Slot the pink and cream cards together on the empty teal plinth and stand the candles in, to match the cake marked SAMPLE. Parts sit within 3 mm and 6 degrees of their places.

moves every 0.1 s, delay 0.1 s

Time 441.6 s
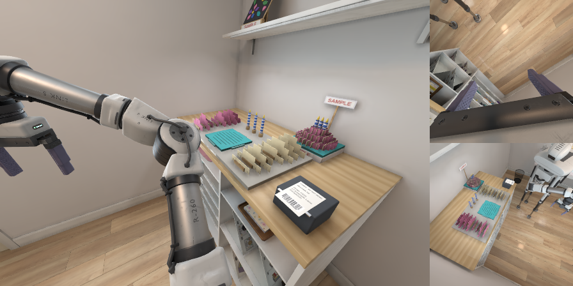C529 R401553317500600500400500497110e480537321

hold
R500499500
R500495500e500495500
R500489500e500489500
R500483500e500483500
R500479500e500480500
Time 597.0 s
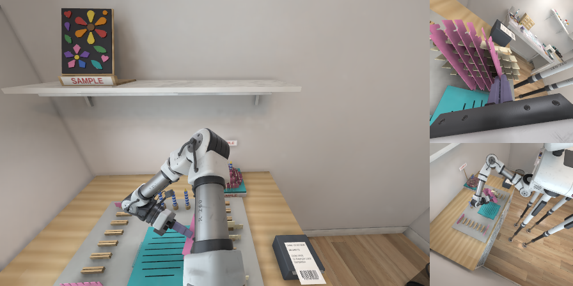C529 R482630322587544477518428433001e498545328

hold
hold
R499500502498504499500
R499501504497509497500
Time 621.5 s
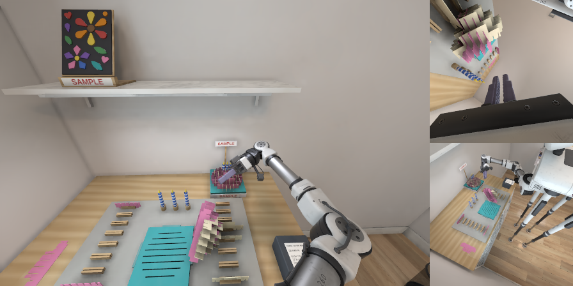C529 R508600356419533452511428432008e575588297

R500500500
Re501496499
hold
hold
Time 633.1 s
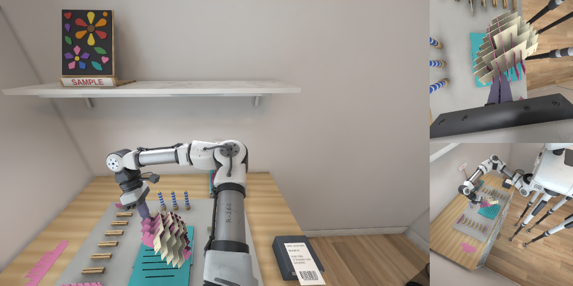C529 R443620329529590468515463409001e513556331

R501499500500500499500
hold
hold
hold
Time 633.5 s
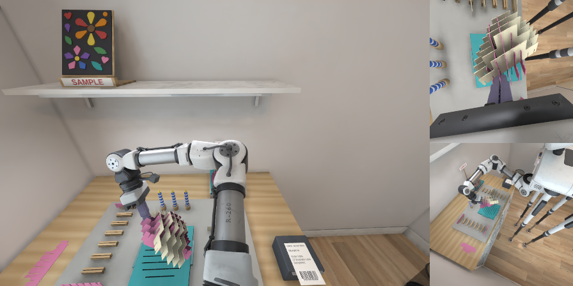C529 R443619329530590468515463409001e513555331

hold
R500500501501500500500
R500501503
R501502505502501501500
R503504508502501501500
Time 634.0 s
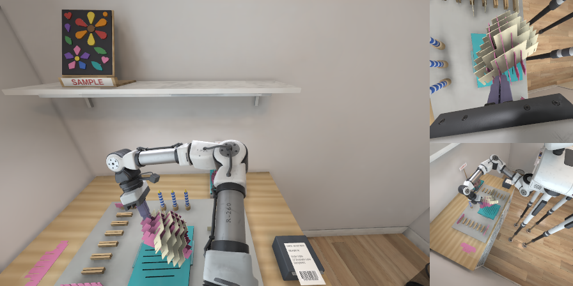C529 R443620330529591469515464408001e513555331

R503505510503502502500
R502506510504502502500
R501507509505502501500
R500507507505501499500
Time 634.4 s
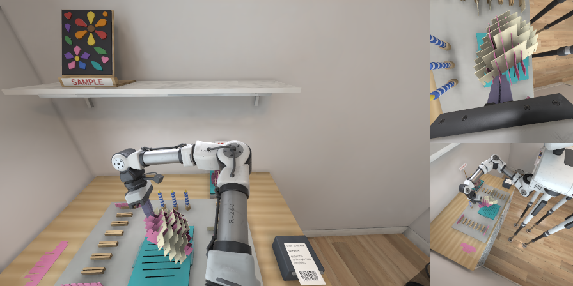C529 R444622334526593473514469406001e516556331

R498507505504501497500e492496500
R496507501504500495500
R495507498504500493500
R493507496504500492500
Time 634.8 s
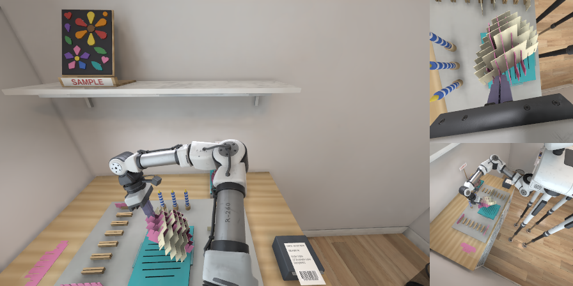C529 R443625335530593479512474404001e513555331

R493507496503500493500
R494505496502500494500
R497504497501500496500
R498502498501500498500
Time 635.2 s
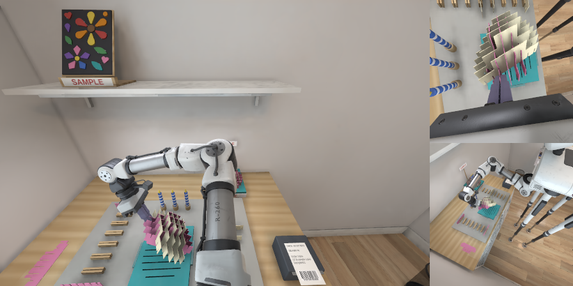C529 R440628333539590482509477403001e505555332

R499501499
hold
hold
R499501500500500499500
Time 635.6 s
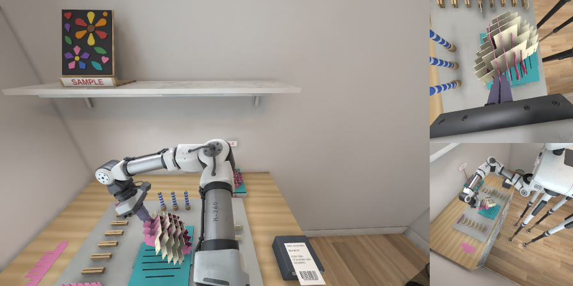C529 R440628333540590483509478403001e504555332

R498502499501500497500
R497504498502500495500
R496505497503500494500
R494507497504500492500
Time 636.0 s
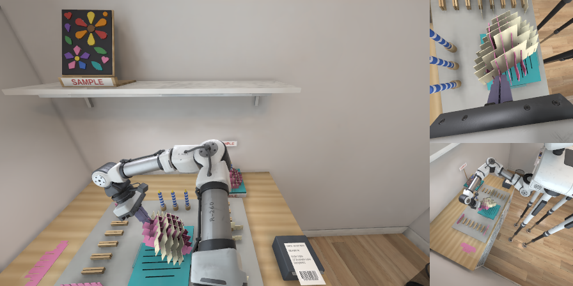C529 R439630333544589485508479402001e501556332

R492509496505500490500e471500498
R492511496506500489500
R492511496506500489500
R492511497506500488500
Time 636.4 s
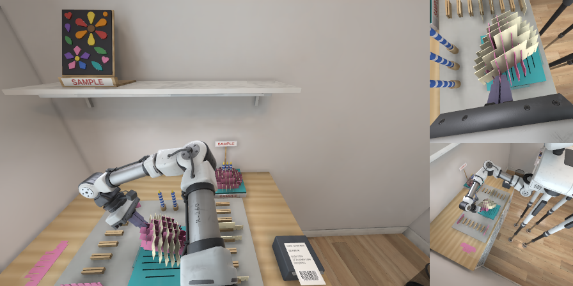C529 R436634331556582491505486401001e490556332

R492511497506500488500
R493512497506500488500e465504492
R494513497506500488500e464501489
R495512497506500489500e468505490
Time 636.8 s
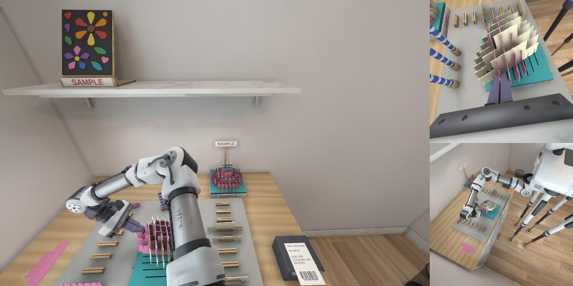C529 R433639330569572497503493400001e476560329

R496513497505500490500e474510492
R497511497504500492500
R498509497503499495500
R499507498502500497500
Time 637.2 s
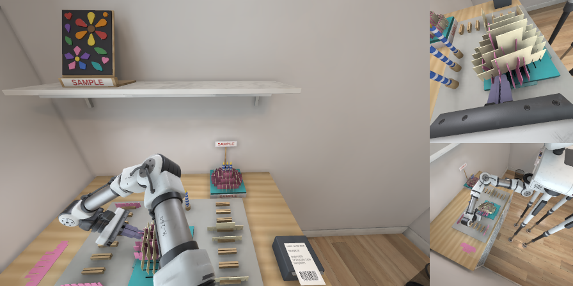C529 R431644329578562502503500400001e465563326

R500505499501500498500
hold
R499500499
hold
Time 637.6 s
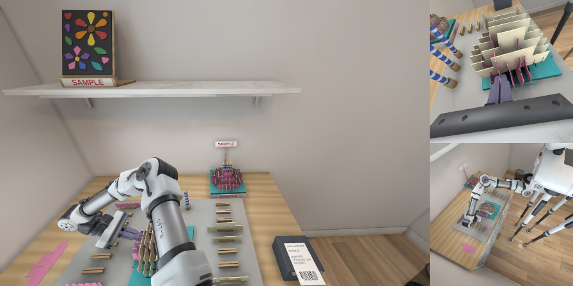C529 R431645328580560503503501400001e462566325

hold
hold
hold
R500500499
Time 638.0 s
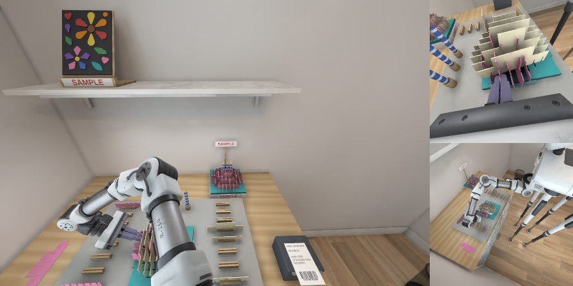C529 R431645328580560503503501400001e462565325

hold
R500500498
R501500497
R501501497
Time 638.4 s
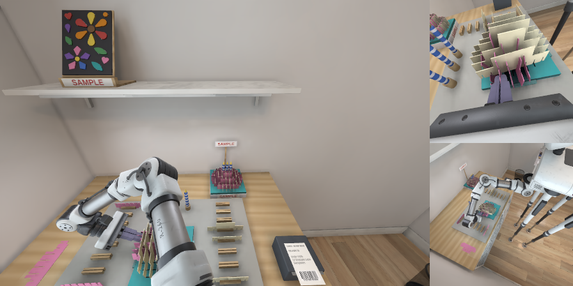C529 R431645327580560503503501400001e462565325

R500501497
R500500497
R500500497
R501500498
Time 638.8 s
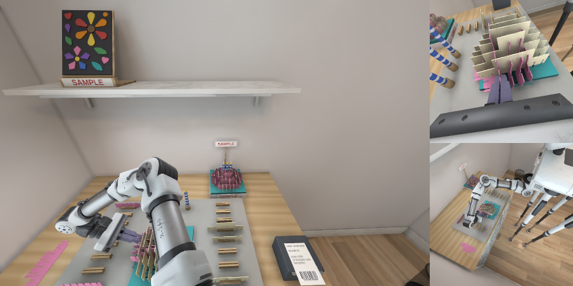C529 R431646326580560503503501400001e462565325

R501500498
R500500499
hold
hold
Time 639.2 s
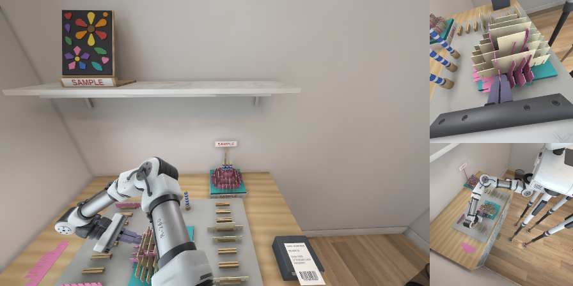C529 R431646325580560503503501400001e462565325

hold
R500500501
R500500502
R500501503
R500501503
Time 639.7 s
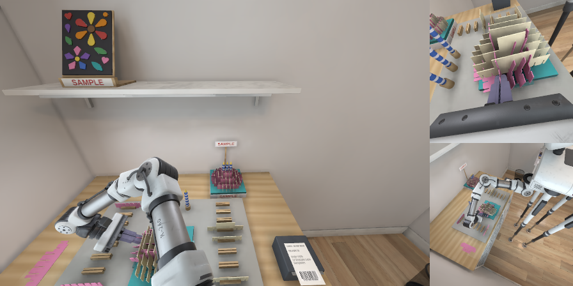C529 R431646326580560503503501400001e462566325

R500502502
R500502502
hold
R500502501
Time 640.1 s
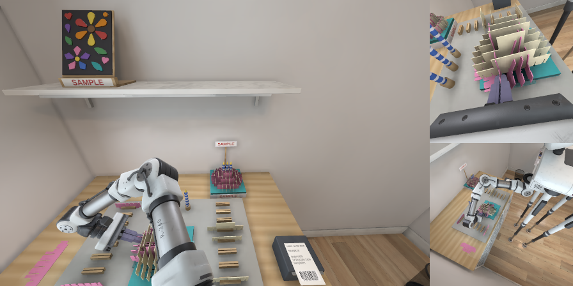C529 R431647327580560503503501400001e462566325

R500502501
R500502501
R500502501
R500503501
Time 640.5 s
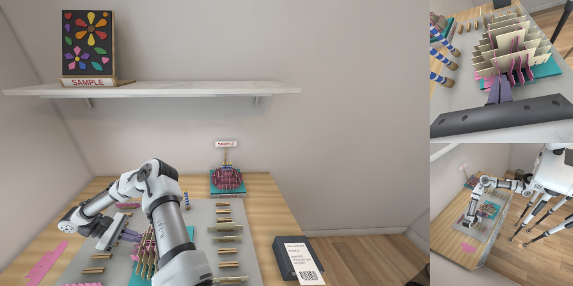C529 R431647327580560503503501400001e462567326

hold
hold
hold
hold
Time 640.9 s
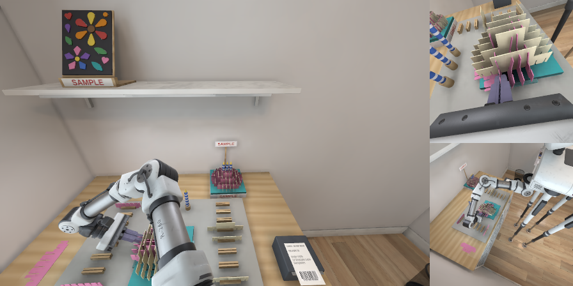C529 R431648327580560503503501400001e462567326

R502500500
R504500500
R505500500
R504500500
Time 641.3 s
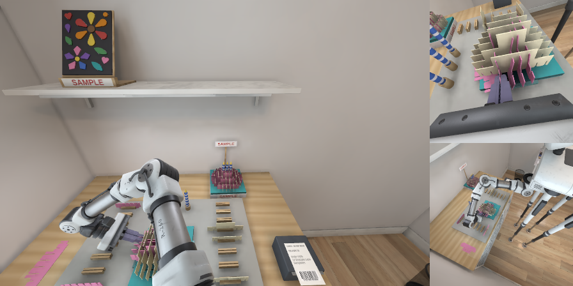C529 R432648327580560503503501400001e463567326

R504500500
R505500500
R505500500e502496500
R505500500
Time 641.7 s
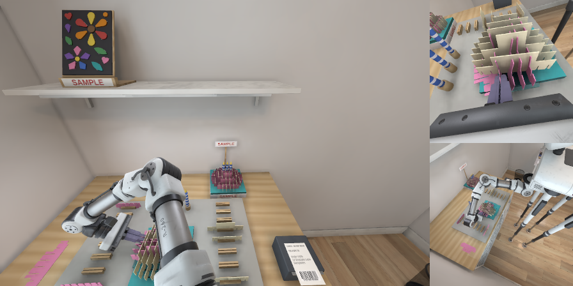C529 R434648327580560503503501400001e464567326

R505500500
R505500500
R505500500
R505500500
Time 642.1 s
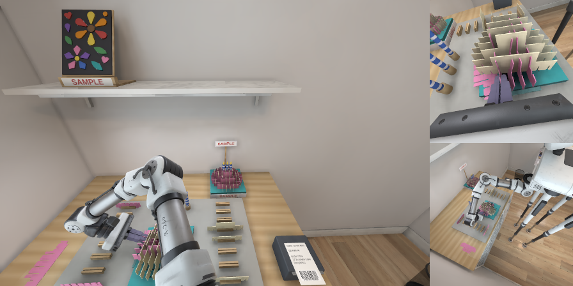C529 R436648327580560503503501400001e466565327

R506500500
R506500500
R505500500
R504500500
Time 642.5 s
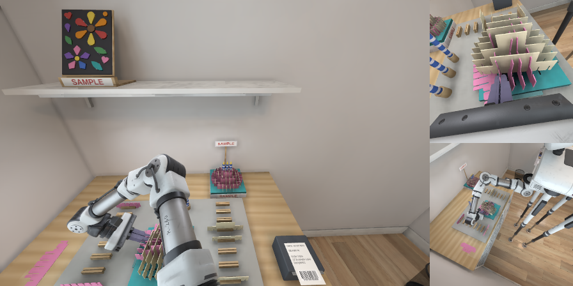C529 R438648327580560503503501400001e468565327

R503500500
hold
hold
hold
R499500500
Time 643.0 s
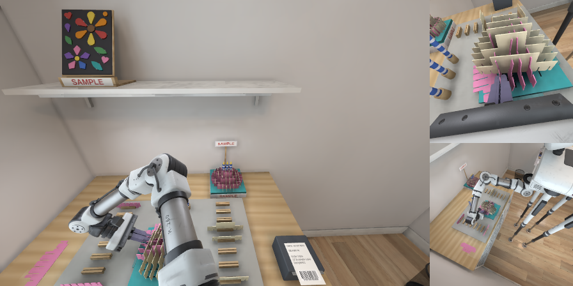C529 R439648327580560503503501400001e469564328

R498500499
R497500499
R496500499
R497500498
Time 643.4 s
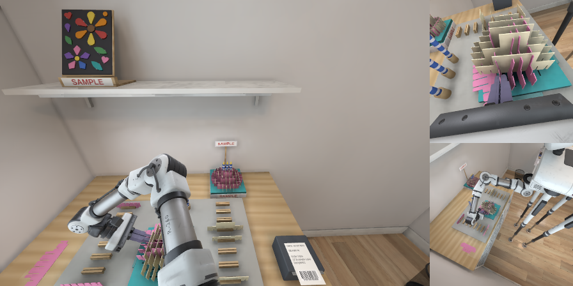C529 R439648327580560503503501400001e468565328

hold
R499499498
R500499498
R500500498
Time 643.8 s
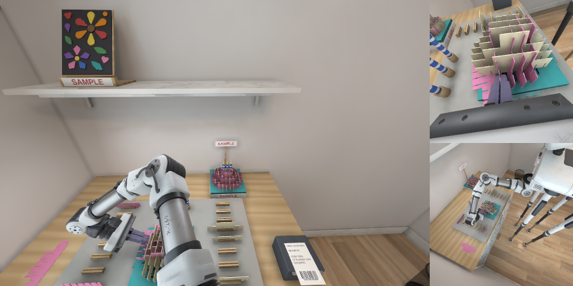C529 R438648327580560503503501400001e467565327

hold
hold
hold
R500500499
R500500498
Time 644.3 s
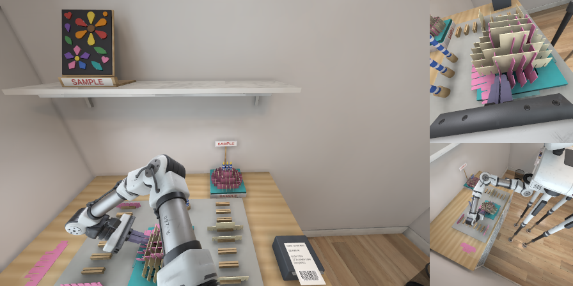C529 R438648326580560503503501400001e467565327

R500500498
R500500498
R500500497
R500500497
